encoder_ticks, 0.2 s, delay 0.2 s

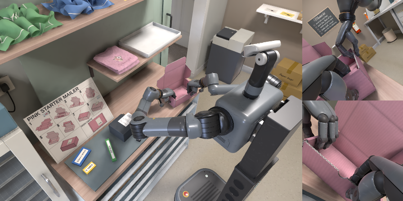R joints 9 53 -42 135 9 -74 59, 474 -147 912, 8 1 -100, 99 9 8, 0, tips 17 38 123, 24 52 124, 6 52 125, -13 50 121. L joints 56 53 -79 86 -39 39 92, 512 0 902, 1 -33 -94, 0 94 -33, 5, tips 16 -38 121, 25 -59 123, 6 -59 123, -14 -60 120. Torso joints 683. Base. Camera -211 750 1933, 55 -44 -71, -62 -78 0
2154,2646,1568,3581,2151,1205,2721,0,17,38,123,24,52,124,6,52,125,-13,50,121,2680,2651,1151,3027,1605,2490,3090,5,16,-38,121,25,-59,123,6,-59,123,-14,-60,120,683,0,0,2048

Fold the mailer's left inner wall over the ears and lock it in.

2212,2551,1484,3559,2087,1125,2750,0,21,66,111,22,33,114,6,48,123,-13,44,118,2692,2729,1135,3061,1580,2522,3101,0,21,-58,113,24,-46,118,6,-49,119,-13,-55,118,683,0,0,2048
